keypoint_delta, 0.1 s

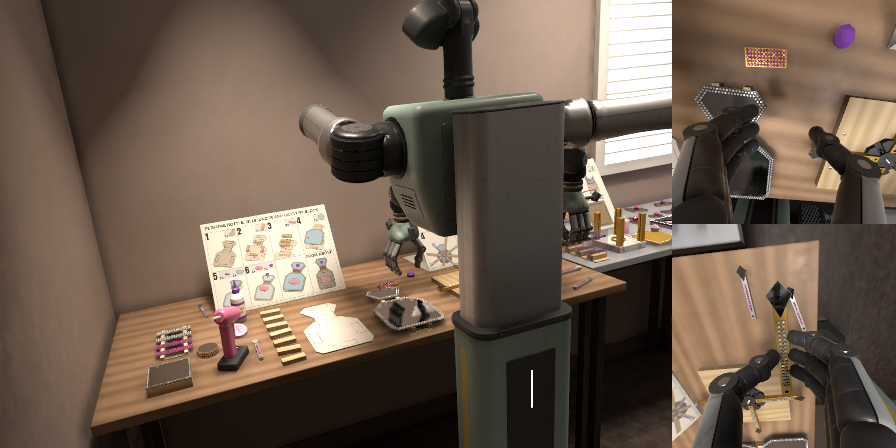R 651 461 1360, -1 100 0, 30 0 -95, 8, tips 0 -13 144, 23 13 146, 0 12 146, -23 12 146. L 169 516 1411, 0 100 0, 93 0 37, 57, tips 0 38 145, 23 -37 147, 0 -36 147, -23 -37 147. Base. Camera 605, -2 25 97, 99 10 0

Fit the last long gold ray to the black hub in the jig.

R499499499502500493497500509t500521490i500487495m500488495r500488495 L499500499504500503496500499t500500500i500500500m500500500r500500500 B499554499
